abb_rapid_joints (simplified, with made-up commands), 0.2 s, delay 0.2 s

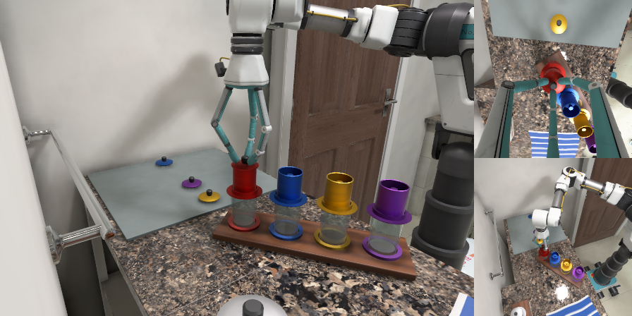R joints 104 45 -101 106 98 -86 -96, 580 -204 1086, 0 0 -100, -91 42 0, 23, tips 0 -17 199, 15 9 200, -15 9 199. Torso joints 447. Base. Camera 942 273 1310, -55 -76 -35, -81 58 1
MoveAbsJ [103.7,45.3,-101.0,105.6,98.2,-86.1,-95.9], v10, fine, tool0;
g_MoveTo 22.5;
Set_thumb [0.0,-17.3,199.0];
Set_index [15.4,9.4,199.5];
Set_middle [-15.1,9.0,199.0];
Set_torso [447.1];
Set_base [0.0,0.0,0.0];

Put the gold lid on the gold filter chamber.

MoveAbsJ [104.3,45.3,-100.6,105.5,98.8,-86.9,-96.0], v20, fine, tool0;
g_MoveTo 26.9;
Set_thumb [0.0,-20.0,199.0];
Set_index [17.1,10.3,199.5];
Set_middle [-16.6,9.7,199.0];
